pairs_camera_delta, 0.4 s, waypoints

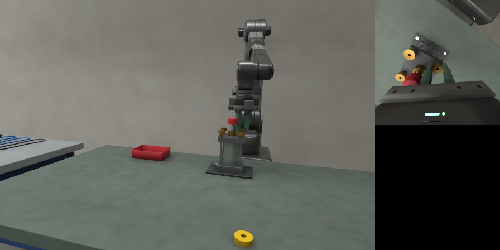R 216 15 905, -3 99 14, 95 -2 32, 24. Base. Camera 300, 3 -99 -14

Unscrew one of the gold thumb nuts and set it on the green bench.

position x=-1 y=+0 z=-1 rotation rx=+1.5 ry=-50.3 rz=-7.1 grip=-24 | base forward=+0 left=+0 turn_left=+0.0
